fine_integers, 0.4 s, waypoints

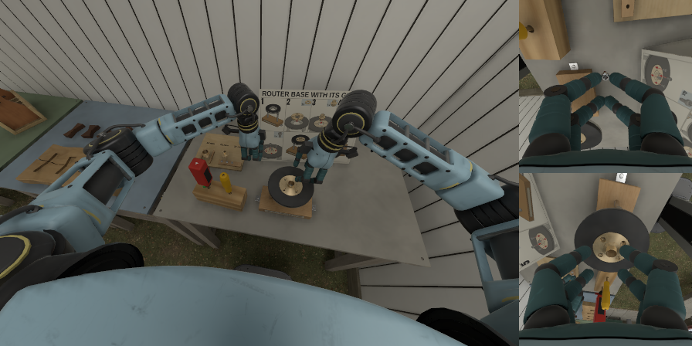R 423 -66 223, 2 23 -97, -98 -17 -6, 35, tips 18 -26 130, 19 26 131, -19 25 131, -19 -25 131. L 505 98 159, -1 -11 -99, 100 -8 0, 9, tips 19 12 130, 19 -13 130, -19 -7 131, -19 5 131. Base. Head 10 57. Camera 123 12 651, 53 10 -84, 17 -98 0
42275,-6590,22267,-22661,18870,1953,3501,1816,-2555,13047,1857,2565,13098,-1857,2520,13083,-1857,-2516,13086,50503,9782,15879,22507,20740,-1282,895,1880,1238,12989,1857,-1277,12994,-1857,-742,13075,-1857,529,13078,0,0,0,1759,9963

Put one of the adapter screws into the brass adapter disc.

41331,-9351,22618,-26921,8779,1887,3366,1816,-2543,13048,1857,2528,13091,-1857,2457,13058,-1857,-2543,13089,47855,5829,19379,22622,20651,-1336,830,1881,1279,13027,1857,-1189,12972,-1857,-249,12878,-1857,26,12862,63,1,0,1739,9954
